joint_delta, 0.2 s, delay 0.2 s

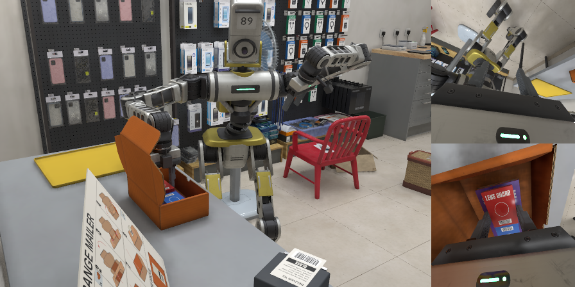R joints 82 51 -78 73 -96 95 -3, 526 -353 53, 0 0 -100, -41 91 0, 54. L joints 128 39 -108 100 -31 97 -84, 324 123 250, -45 -21 -87, 58 -81 -11, 60. Torso joints 310. Base. Camera 1657 -360 602, -93 14 -34, 15 99 1

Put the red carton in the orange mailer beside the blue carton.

R490501498500496487500490 B500500500
